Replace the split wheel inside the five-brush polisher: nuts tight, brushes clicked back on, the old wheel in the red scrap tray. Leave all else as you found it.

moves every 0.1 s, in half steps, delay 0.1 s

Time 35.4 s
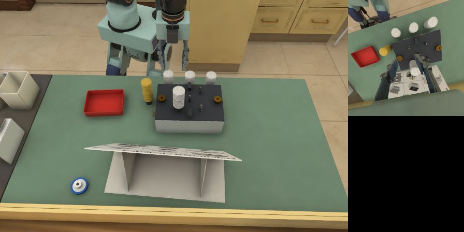C556 R500650399500600501600500497058e436552455

R520476415
R515524437e505538438
R507570468
R502582487
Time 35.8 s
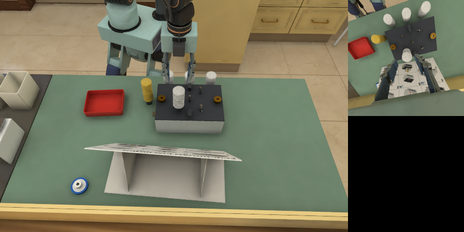C556 R503651384500600501600500497058e437561440

R502572496
R501558502
R498544501
R500528500
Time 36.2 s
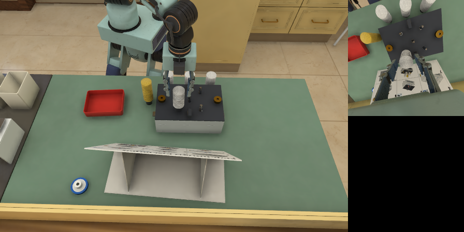C556 R504665383500600500600500497058e438565434

R500514500
hold
hold
R500500500500500500470
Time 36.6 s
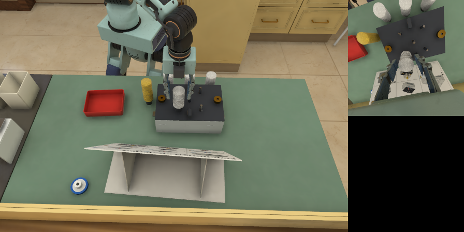C556 R504668383500600500600500497058e439566433

hold
hold
hold
hold
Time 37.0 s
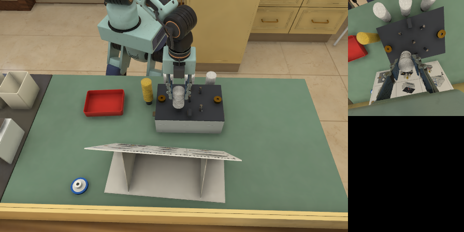C556 R504668383500600500600500497040e439566433

hold
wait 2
R500494500
R500488500
R500480500
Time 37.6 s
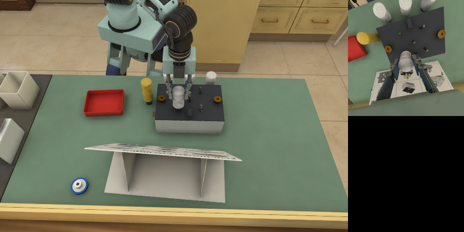C556 R504668383500600500600500497039e438566433

R500464500e494492508
R498430501e491484521
R490410503
R459440511
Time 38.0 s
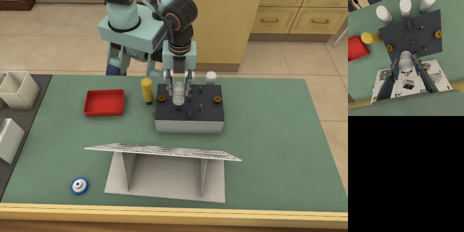C556 R504663383500600500600500497039e437564436

R428486514
R411524515
R408546518e456488535
R410554518e459492529
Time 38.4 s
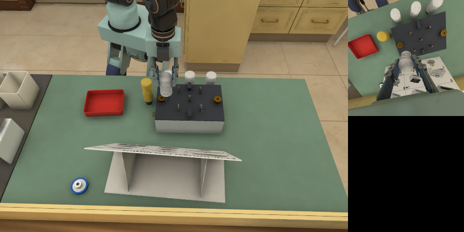C556 R493653385500600500600500497039e431558446

R412556517e465494524
R422568516e469502510
R437582512e474512491
R463592505e483522467
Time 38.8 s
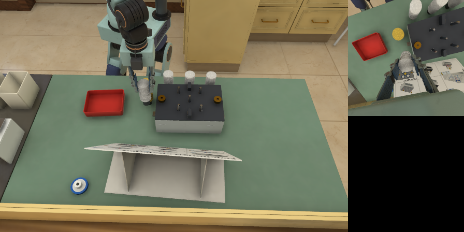C556 R471668389501600500600499497039e423557451

R486598502e491530450
R497586500e500530453
R500564500e503524463
R501536502e503514479
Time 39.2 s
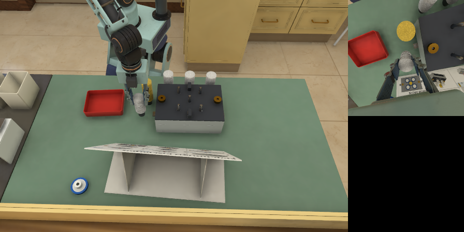C556 R466686390500600501600500497039e420563441

R500516500e502506490
R500506500e500502497
Re499502498
hold
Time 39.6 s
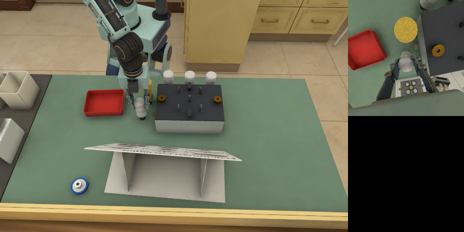C556 R466693390500600500600500497039e421565438

hold
R500500500
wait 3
R500500500500500500518
hold
hold
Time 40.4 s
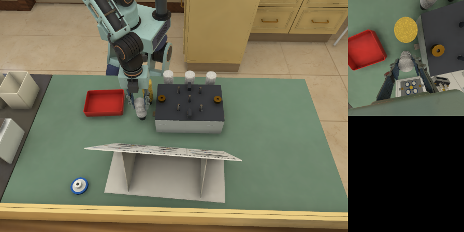C556 R466693390500600500600500497042e420565438

hold
hold
hold
R500474500
R500446500500500500486
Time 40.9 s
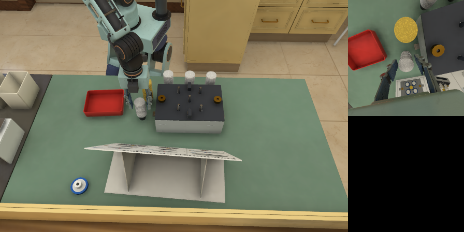C556 R466693390500600500600500497058e420565438

R501422502500504500500
R507414502500514500500
R518432503500546500500e525472539
R531460505502578499500e538480523
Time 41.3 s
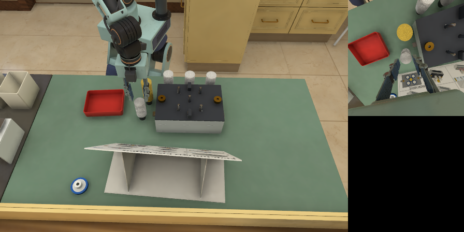C556 R467678390500600500600500492044e422558448

R538488505502596499500e545486509
R539504506500598500500e544492499
R539510506500600500500e540496495
R538510507500600500500e539496496
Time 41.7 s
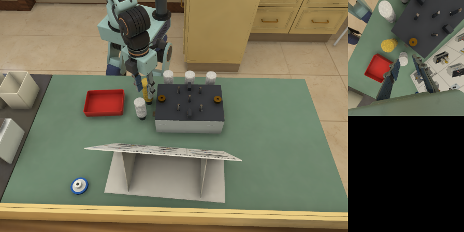C556 R474673392500600500573500432044e431555451

R538510507499600498500e537498497
R538512507499598498500
R536512506499598498500
R535510504499590498500
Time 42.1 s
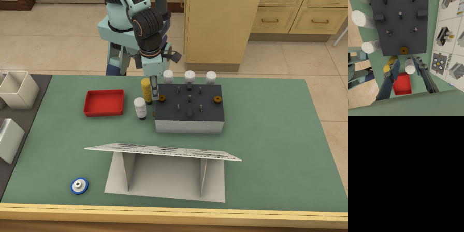C556 R482676393500600500506500400044e439555450

R524514503500560500500
R510520502500528500500
R503516500
R500506500500502500500
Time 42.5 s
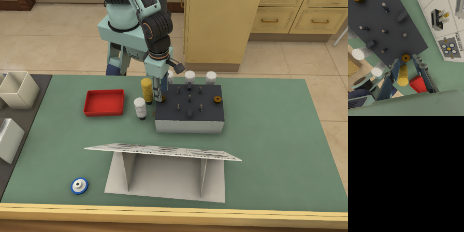C556 R488679394500600500460500409044e445555449

hold
hold
hold
R500514503499500498500
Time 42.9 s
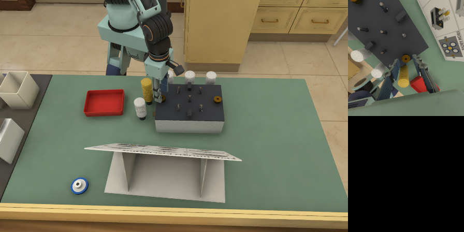C556 R488680394499600500459500409044e445556448

R498526501
R498528501
R498522501
R498516501
